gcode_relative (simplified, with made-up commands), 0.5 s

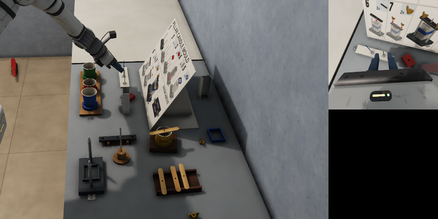R 564 499 897, 60 26 -76, 40 -92 0, 24. Base. Camera 580 -945 1821, 10 78 -62, 99 -8 6

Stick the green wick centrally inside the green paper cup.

G91 G1 X14.5 Y6.1 Z-23.2 A0.0 B0.0 C0.0 S14.0
